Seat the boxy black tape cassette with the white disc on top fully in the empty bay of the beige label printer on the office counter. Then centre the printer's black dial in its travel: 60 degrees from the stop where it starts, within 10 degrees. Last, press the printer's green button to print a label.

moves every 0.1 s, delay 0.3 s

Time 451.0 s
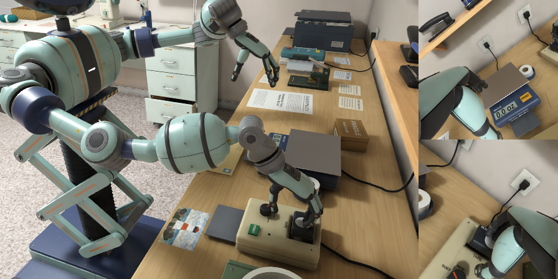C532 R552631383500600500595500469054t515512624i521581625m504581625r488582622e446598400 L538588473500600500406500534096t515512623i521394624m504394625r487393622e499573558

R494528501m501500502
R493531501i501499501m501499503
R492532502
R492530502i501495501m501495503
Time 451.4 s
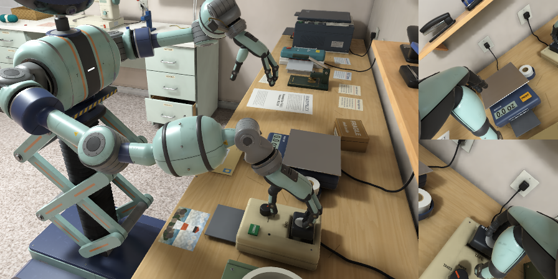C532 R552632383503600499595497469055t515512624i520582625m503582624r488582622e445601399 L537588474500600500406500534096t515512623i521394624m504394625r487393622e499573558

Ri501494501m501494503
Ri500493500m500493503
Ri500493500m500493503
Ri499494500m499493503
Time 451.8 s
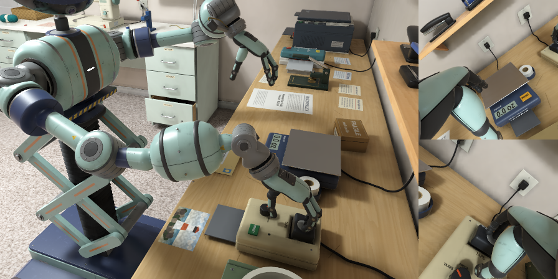C532 R552634383506600498595494469059t515512624i522585625m504586624r488582622e444604398 L537587474500600499406501534096t515512623i521394624m504394625r487393622e499573558

Ri499495501
Ri498496501
R494524504m499497503
R495517503
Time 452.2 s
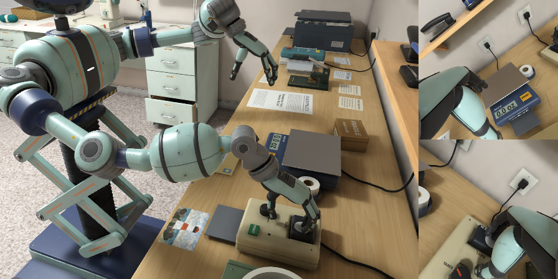C532 R552635382506600499595494468054t515512624i522581625m505581625r488582622e443604398 L537588474500600499406501534096t515512623i521394624m504394625r487393622e499573558

R496510502
R496503502i499497500m499498502
R496496502501499505500i499499500
R494489502501496503500i500502500m500500501
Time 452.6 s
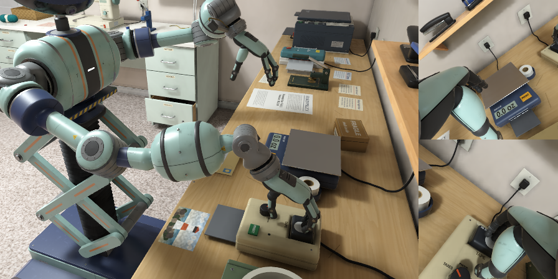C532 R552635382504600499595496469052t515512624i521579626m504580626r488582622e444603398 L537588474500600500406500534096t515512623i521394624m504394625r487393622e499573557

R490484504501492501500i501504499m500501500
R484487511501488501500m501502498
R479494517501484500500m500503498
R477499519500483500500i500501500
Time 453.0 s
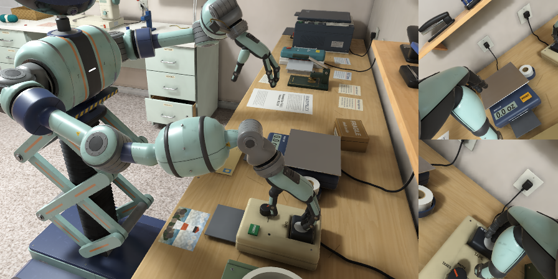C532 R551632383500600500597500474051t515512624i520578626m503578627r488582622e446600399 L538588473500600500406500534096t515512623i521394624m504394625r487393622e499573558

R479501517500484500500
R483502514501485500500
R488503509501487500500
R494501505
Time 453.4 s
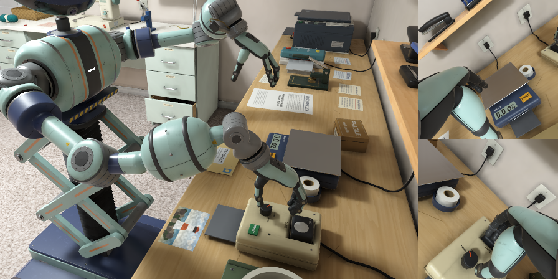C532 R543630389500600499600500497054t515512624i521581625m504581625r488582622e440605393 L538588473500600500406500534096t515512623i521394624m504394625r487393622e499573558

R497500501500498501500
hold
R498499501
hold
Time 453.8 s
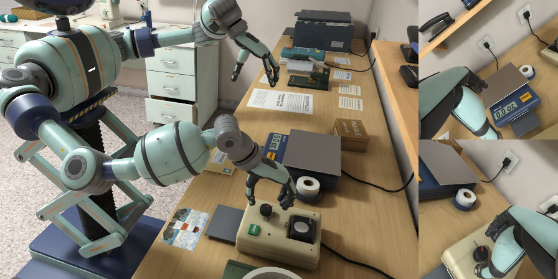C532 R540631392500600500599500512054t515512624i521581625m504582625r488582622e437608391 L538588473500600500406500534096t515512623i521394624m504394625r487393622e499573558

Rt500501500i500499500m500499500r500499500
R498502501500500499500t500505500i500496500m500496500r500496500
R497505501t500508500i500492500m500492500r500492500
R497507500t500511500i500490500m500490500r500490500
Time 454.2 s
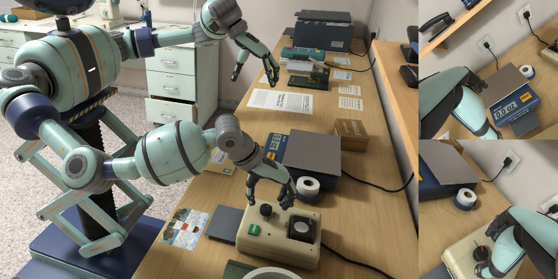C532 R540631392499600500599501512054t515512624i521581625m504582625r488582622e437608391 L538588473500600500406500534096t515512623i521394624m504394625r487393622e499573558

R497506500t500511500i500489500m500489500r500489500
R498506501t500510500i500489500m500489500r500489500
R498505501t500509500i500489500m500488500r500489500
R498503501t500509500i500496500m500494500r500494500
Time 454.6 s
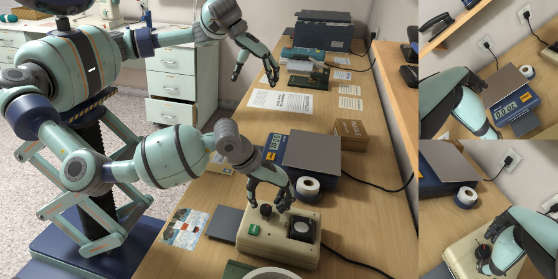C532 R540634392500600500599500512037t515521624i521573625m504573626r488573622e436609391 L538588473500600500406500534096t515512623i521394624m504394625r487393622e499573558

R498502501t500500499m500499499r500495500
Rt501515495i499492497m501496497
R497503501501500500500t503528489i499484494m501491496
Rt504535485i499480492m501488495
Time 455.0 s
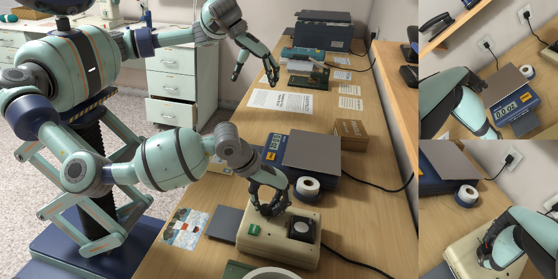C532 R540635392500600500599500512022t515528625i521565626m503564626r488562622e436611391 L538588474500600500406500534096t515512623i521394624m504394625r487393622e499573558

R498502501
R498504501500505500500i499479492m501487495r500498500
R499507501500512500500
R499508501500521501500
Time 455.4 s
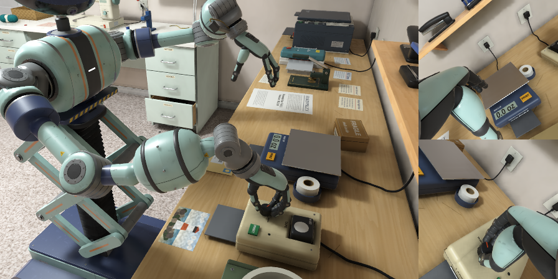C532 R539636392501600500599499512019t515530624i521564625m504564625r488560622e436611391 L538588473500600500406500534096t515512623i521394624m504394625r487393622e499573558

R499508501500530501500
R499508500500535501500e510501513
R499508500499538501500e515498517
R499508500499539501500t508533485
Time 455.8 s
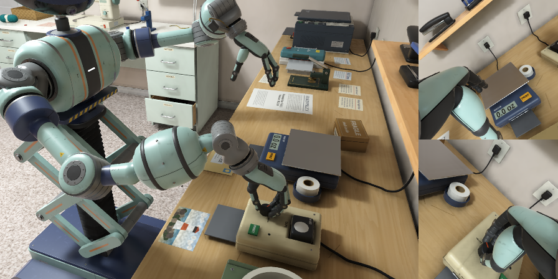C532 R540636393501600500599499488018t512530623i521563625m504565625r488558622e435613391 L537588474500600500406500534096t515512623i521394624m504394625r487393622e499573558

R499508500500539501500
R498508500500534501500
R498508500500527501500
R498508500500517501500t509533485
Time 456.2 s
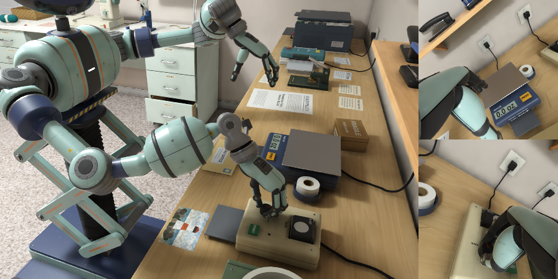C532 R540636393501600500578499437018t512530623i521563625m504565625r488558622e439613395 L537588474500600500406500534096t515512623i521394624m504394625r487393622e499573558

R497508501500507501500
hold
hold
R498504501t507529489i499481493m500488496
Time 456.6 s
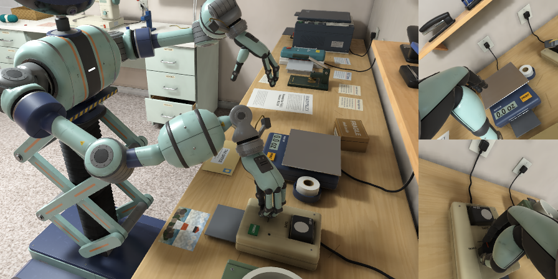C532 R540636393501600499553499415018t513530623i521563625m504565625r488558622e445610403 L537588474500600500406500534096t515512623i521394624m504394625r487393622e499573558

R498500501t503514496i499491497m500494498
R498498501t499500500i499500500m501500500
R498495501t500499500i499501500m501501500r500501500
R497491501i500501500
R496487500m500501500r500502500
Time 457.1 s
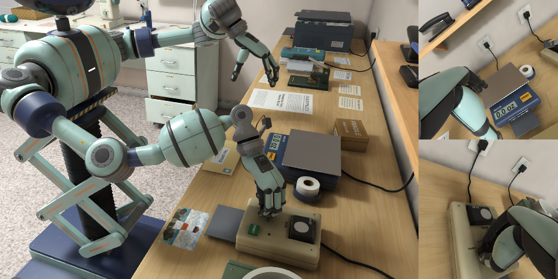C532 R540636392500600499552499415019t514530623i522563625m503564625r488558622e445610403 L538588474500600500406500534096t515512623i521394624m504394625r487393622e499573558

R491486498t500499499i500501499m500502499r500503500
R486489495t500494500i500505500m500506500r500508500
R480495491t501491501i500509501m500508500r500509499
R476501489t501488501i500512500m500510500r500513500
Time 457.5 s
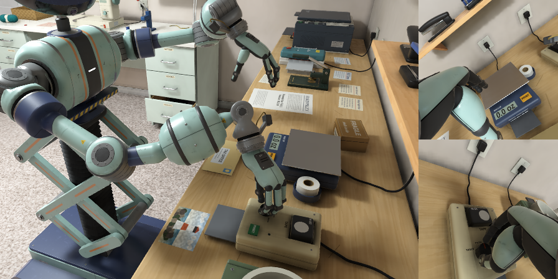C532 R540633392500600500552500415022t514529624i521565625m504566625r488559622e446609403 L538588473500600500406500534096t515512623i521394624m504394625r487393622e499573558

R477505489t501488501i500512500m500511500r500516500
R480507491t500490500i500510500m500509500r500515500e490507491
R486510495e494505495
R493512498r500505500
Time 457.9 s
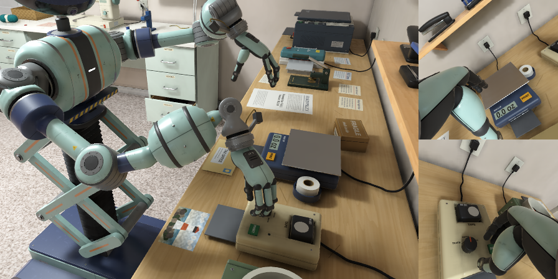C532 R532631389500600499552499415038t515521624i521573626m504574625r488568621e440612396 L538588473500600500406500534096t515512623i521394624m504394625r487393622e499573558

R497512500
R498511501
R498507501
R498504501
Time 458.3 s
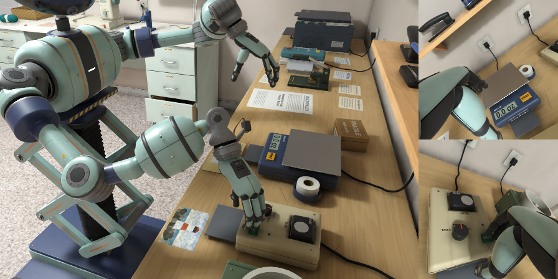C532 R527636386500600500552499415057t515511624i521583626m504583625r488583622e434616392 L538588473500600500406500534096t515512623i521394624m504394625r487393622e499573558

R499495500i499499500
R499483500
R499469500
R498460501
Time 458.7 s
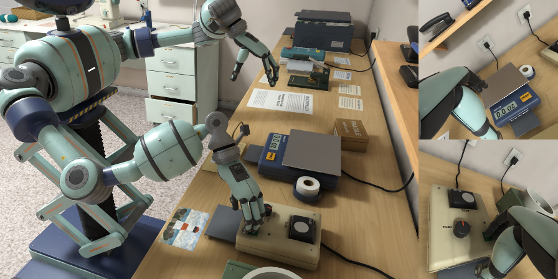C532 R526637386501600499552498415058t515511624i521584626m504584625r488584622e434617392 L538588474500600500406500534096t515512623i521394624m504394625r487393622e499573558

R498459501
R499463501
R499471501
R499480501
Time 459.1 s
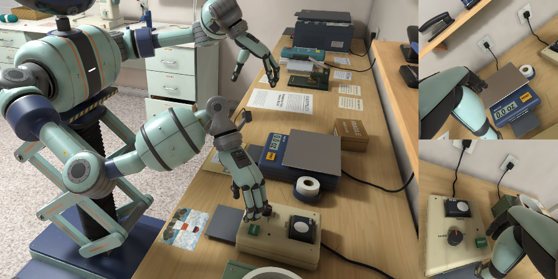C532 R527626386500600500552499415057t515511624i520583626m504583625r488584622e437611392 L538588473500600500406500534096t515512623i521394624m504394625r487393622e499573558

R498490500
R498496500
hold
hold
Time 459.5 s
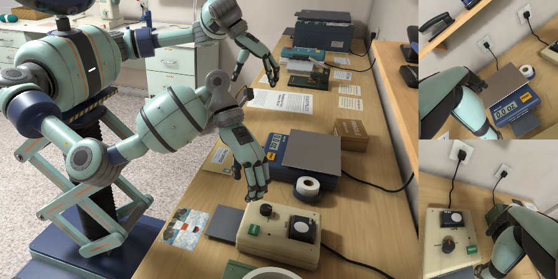C532 R527613386500600500552500415057t515511624i520583626m504583625r488584622e440604393 L538588473500600500406500534096t515512623i521394624m504394625r487393622e499573558

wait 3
R498500502
hold
R498499501
hold
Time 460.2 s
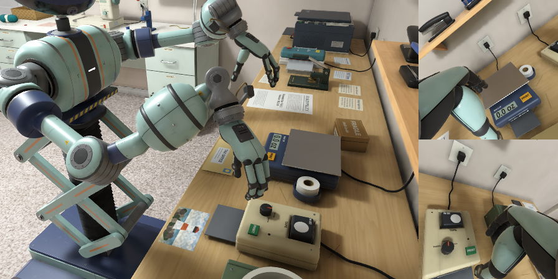C532 R527612386500600499552499415057t515511624i520583626m504583625r488584622e440603393 L538588473500600500406500534096t515512623i521394624m504394625r487393622e499573558

hold
Rt500497500i501503500m500503500r500503500
Rt500493500i501507500m500507500r500506500
Rt500490500i500510500m500510500r500510500
Rt500488500i500511500m500511500r500511500
Rt500488500i500511500m500511500r500511500
Rt501489500i500510500m500511500r500511500
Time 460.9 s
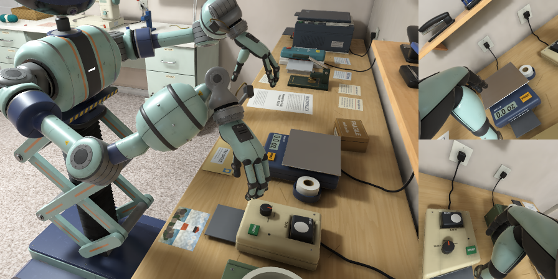C532 R527612386500600499552499415062t515508624i521586626m504586625r488586622e440603393 L538588473500600500406500534096t515512623i521394624m504394625r487393622e499573558

Rt501492500i500505500m500508500
Ri500504499
Rt500499500
hold
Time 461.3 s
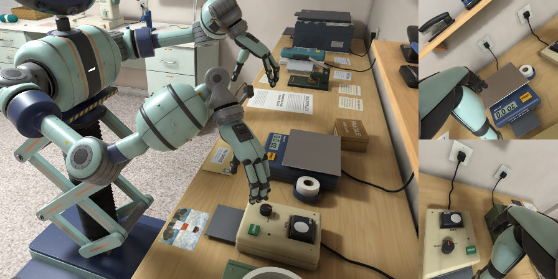C532 R527612386500600499552499415091t515493624i521600626m504600626r488600622e440603393 L538588473500600500406500534096t515512623i521394624m504394625r487393622e499573558

hold
hold
hold
hold
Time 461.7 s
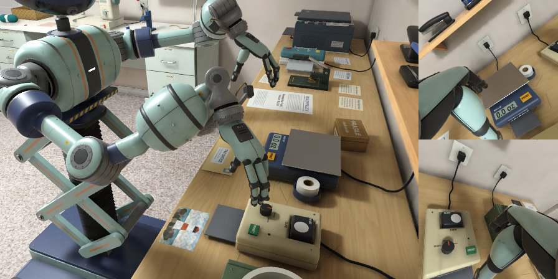C532 R527612386500600499552499415096t515490624i521601626m504604626r488604622e440603393 L538588473500600500406500534096t515512623i521394624m504394625r487393622e499573558

hold
hold
hold
hold
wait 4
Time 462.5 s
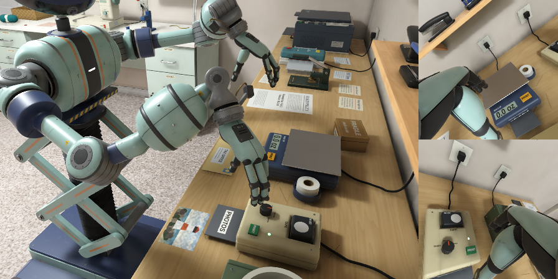C532 R527612386500600499552499415096t515490624i521601626m504604626r488604622e440603393 L538588473500600500406500534096t515512623i521394624m504394625r487393622e499573558

hold
hold
hold
hold
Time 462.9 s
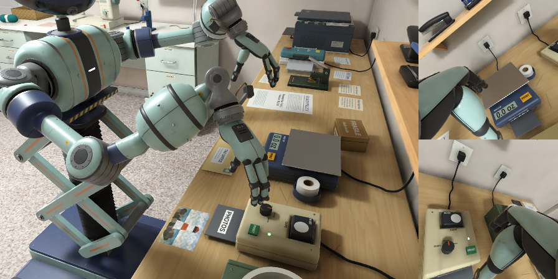C532 R527612386500600499552499415096t515490624i521601626m504604626r488604622e440603393 L538588473500600500406500534096t515512623i521394624m504394625r487393622e499573558

hold
hold
hold
hold
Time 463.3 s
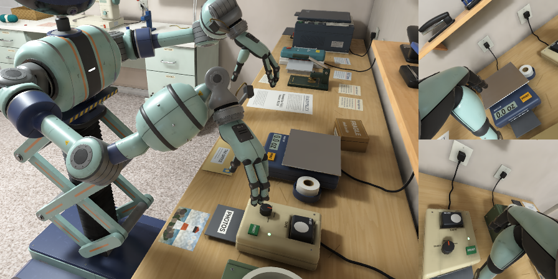C532 R527612386500600499552499415096t515490624i521601626m504604626r488604622e440603393 L538588473500600500406500534096t515512623i521394624m504394625r487393622e499573558

done
